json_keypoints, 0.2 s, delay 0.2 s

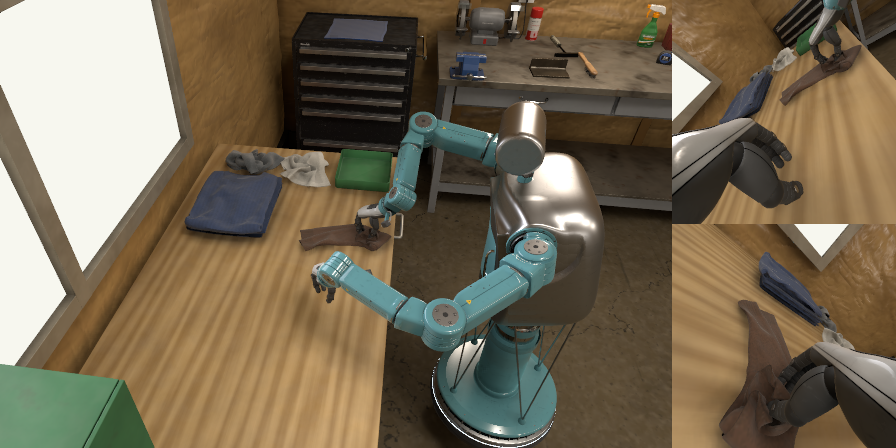R 537 -103 846, 3 -1 -100, 88 -47 3, 20, tips 15 30 125, 21 64 125, 4 64 125. L 619 240 902, 0 0 -100, -57 82 0, 31, tips 15 -24 124, 21 -70 125, 4 -70 125. Base. Camera 444 1212 1979, 11 -76 -64, -99 -15 1
{"right": {"points": [534.0, -101.9, 966.1, 520.0, -94.0, 845.6, 555.0, -112.5, 846.8], "thumb": [15.1, 29.6, 124.7], "index": [21.1, 64.5, 125.4], "middle": [4.2, 63.8, 124.8]}, "left": {"points": [619.1, 239.9, 1022.5, 604.2, 260.7, 902.5, 633.5, 218.8, 902.4], "thumb": [14.7, -23.9, 124.2], "index": [20.8, -69.9, 125.3], "middle": [3.7, -70.1, 125.1]}, "base": [0.0, 0.0, 0.000]}

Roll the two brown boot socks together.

{"right": {"points": [531.3, -100.9, 971.0, 517.8, -94.0, 850.2, 553.7, -112.9, 851.9], "thumb": [15.1, 28.6, 123.7], "middle": [4.2, 63.9, 124.8]}, "left": {"points": [619.1, 239.7, 1022.3, 604.1, 260.6, 902.3, 633.6, 218.6, 902.2], "thumb": [14.9, -23.7, 124.2], "middle": [3.8, -69.4, 125.1]}, "base": [0.1, 0.0, 0.000]}
